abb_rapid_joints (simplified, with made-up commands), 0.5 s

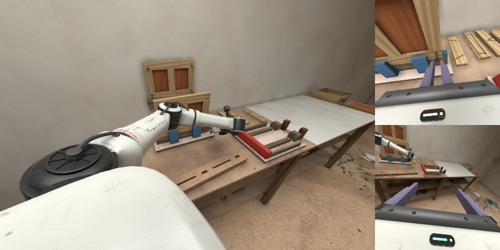R joints 13 60 50 120 -67 93 -22, 375 -335 420, 65 66 -38, 75 -64 18, 128. L joints 77 45 -93 69 -148 94 110, 588 549 100, 15 82 -55, 98 -19 0, 19. Torso joints 401. Base. Head 57 33. Camera 119 75 540, 46 70 -55, 84 -55 0
T_ROB_R: MoveAbsJ [13.4,59.6,50.0,120.2,-67.0,93.3,-21.6], v10, fine, tool0;
T_ROB_R: g_MoveTo 128.0;
T_ROB_L: MoveAbsJ [76.8,44.7,-92.8,69.4,-148.4,93.9,110.1], v10, fine, tool0;
T_ROB_L: g_MoveTo 18.7;
Set_torso [400.9];
Set_base [0.0,0.0,0.0];
Set_head [57.0,33.0];

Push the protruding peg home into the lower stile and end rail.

T_ROB_R: MoveAbsJ [13.3,59.4,50.0,120.3,-67.0,93.4,-21.7], v10, fine, tool0;
T_ROB_L: MoveAbsJ [76.8,42.2,-97.1,67.8,-151.3,95.1,113.7], v40, fine, tool0;
T_ROB_L: g_MoveTo 0.0;
Set_torso [401.7];
